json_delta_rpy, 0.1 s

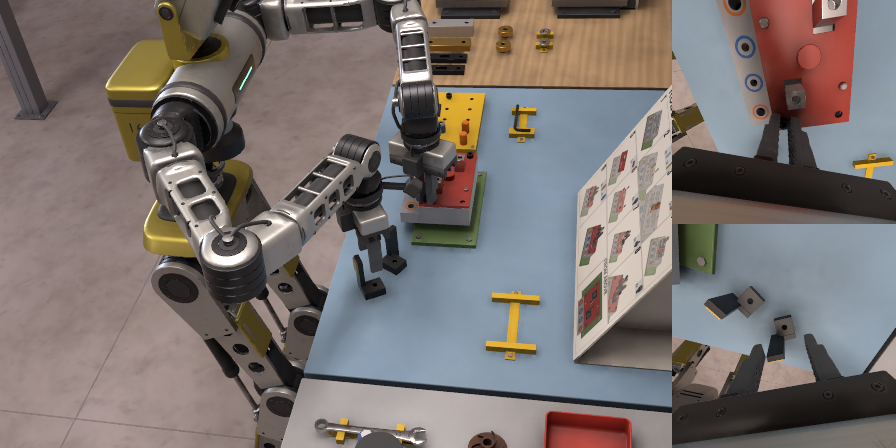R 355 -195 970, 0 0 -100, 51 -86 0, 50. L 427 -30 969, 1 1 -100, 93 -36 0, 12. Base. Camera 670 -1291 2017, -24 72 -65, 97 22 -12

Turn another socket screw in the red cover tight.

{"left": {"position": {"x": -0.1, "y": 0.0, "z": -0.3}, "rotation": {"roll": -0.3, "pitch": -0.2, "yaw": -12.8}, "grip": 0.00}}
